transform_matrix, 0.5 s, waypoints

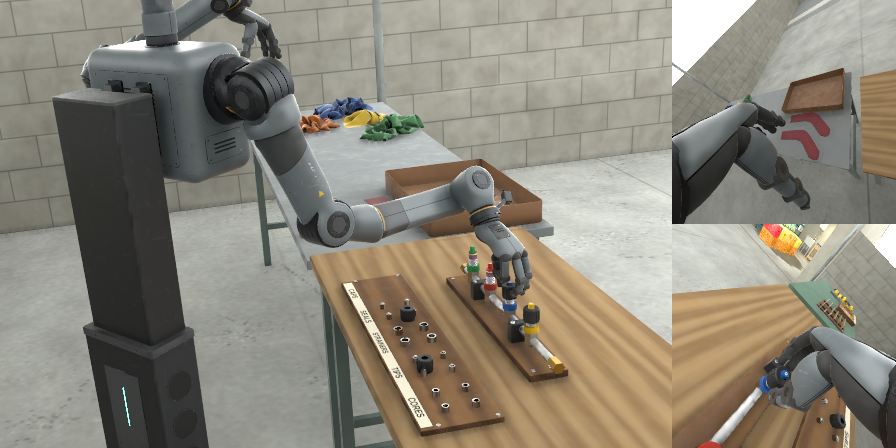R 432 -540 106, -1 0 -100, -42 -91 1, 39, tips 17 19 124, 26 74 125, 6 75 125, -13 41 66. L 560 231 531, 0 0 -100, -100 0 0, 96, tips 17 13 122, 29 -106 123, 6 -107 125, -18 -107 121. Base. Camera -1036 -1279 841, 73 59 -34, 61 -79 -7
right matrix: 0.906 -0.423 -0.014 0.432 -0.423 -0.906 -0.002 -0.540 -0.012 0.008 -1.000 0.106; gripper: 0.039; thumb: 0.017 0.019 0.124; index: 0.026 0.074 0.125; middle: 0.006 0.075 0.125; ring: -0.013 0.041 0.066
left matrix: 0.000 -1.000 -0.001 0.560 -1.000 0.000 -0.001 0.231 0.001 0.001 -1.000 0.531; gripper: 0.096; thumb: 0.017 0.013 0.122; index: 0.029 -0.106 0.123; middle: 0.006 -0.107 0.125; ring: -0.018 -0.107 0.121
base: 0.000 0.000 0.000

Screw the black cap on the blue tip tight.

right matrix: 0.800 0.600 -0.010 0.433 0.600 -0.800 -0.004 -0.539 -0.010 -0.003 -1.000 0.105; index: 0.026 0.075 0.125; middle: 0.006 0.074 0.125
left matrix: 0.001 -1.000 -0.001 0.560 -1.000 -0.001 0.000 0.230 0.000 0.001 -1.000 0.531
